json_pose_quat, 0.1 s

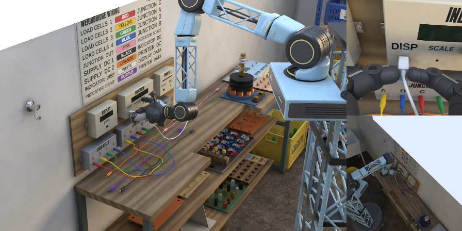R 729 -268 1022, 82 -50 -29, -52 -86 1, 8, tips 0 -18 158, 30 94 177, 0 14 160, -30 94 177. Base. Camera 537 1766 2041, 1 -89 -45, -100 -1 1
{"arm": {"position": [0.729, -0.268, 1.022], "rotation": [0.164, 0.774, -0.212, 0.573], "gripper": 0.008, "thumb": [0.000, -0.018, 0.158], "index": [0.030, 0.094, 0.177], "middle": [0.000, 0.014, 0.160], "ring": [-0.030, 0.094, 0.177]}, "base": [0.000, 0.000, 0.000]}

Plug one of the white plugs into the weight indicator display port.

{"arm": {"position": [0.739, -0.274, 1.021], "rotation": [0.166, 0.773, -0.213, 0.574], "gripper": 0.000, "thumb": [0.000, 0.003, 0.145], "middle": [0.000, -0.018, 0.137]}}
